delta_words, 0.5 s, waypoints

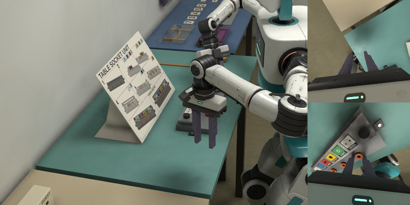R 217 924 1724, 16 90 -41, 93 0 37, 31. L 107 843 1221, 0 100 0, -78 0 62, 43. Base. Camera 965, -3 49 87, 100 7 0

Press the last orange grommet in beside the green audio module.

R up 3 tipaway 0 close 10 L right 0 tipaway 0 B500500500
